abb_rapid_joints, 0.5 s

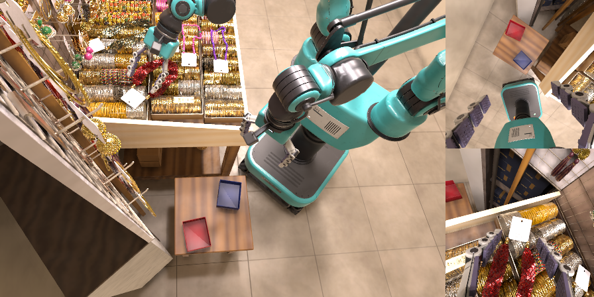R joints 37 23 121 18 57 -58, 599 -518 926, 59 -11 -80, 18 -95 26, 74. L joints -27 27 98 0 90 27, 556 -90 986, 0 0 -100, 0 -100 0, 116. Torso joints 31. Camera 896 -23 1617, -38 -21 -90, -65 75 10
T_ROB_R: MoveAbsJ [36.7,23.1,121.2,18.2,57.3,-57.7], vmax, fine, tool0;
T_ROB_R: g_MoveTo 74.0;
T_ROB_L: MoveAbsJ [-27.0,27.5,98.5,0.0,89.9,27.0], vmax, fine, tool0;
T_ROB_L: g_MoveTo 116.0;
Set_torso [31.2];

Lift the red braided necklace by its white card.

T_ROB_R: MoveAbsJ [36.6,23.8,121.3,18.6,56.6,-57.9], vmax, fine, tool0;
T_ROB_L: MoveAbsJ [-27.0,27.5,98.4,0.0,90.0,27.0], vmax, fine, tool0;
